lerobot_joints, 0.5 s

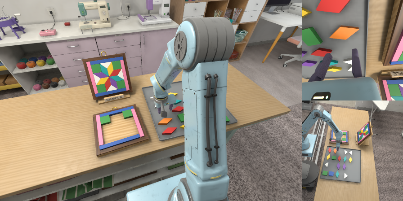R joints 8 26 6 122 -18 38 -8, 477 -31 934, 1 -3 -100, -4 100 -3, 54. Torso joints 516. Base. Head -17 45. Camera 17 161 1506, 68 -21 -71, -29 -96 0
{"j1.pos": 8.4, "j2.pos": 25.6, "j3.pos": 6.2, "j4.pos": 121.8, "j5.pos": -18.2, "j6.pos": 37.9, "j7.pos": -7.7, "grip.pos": 75, "t1.pos": 516.2, "forward.pos": 0.0, "left.pos": 0.0, "turn_left.pos": 0.0, "pan.pos": -17.0, "tilt.pos": 44.9}

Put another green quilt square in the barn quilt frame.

{"j1.pos": 25.2, "j2.pos": 27.3, "j3.pos": 8.7, "j4.pos": 124.8, "j5.pos": -16.8, "j6.pos": 33.2, "j7.pos": -20.4, "grip.pos": 75, "t1.pos": 516.0, "forward.pos": 0.0, "left.pos": 0.1, "turn_left.pos": 0.0, "pan.pos": -17.1, "tilt.pos": 44.9}
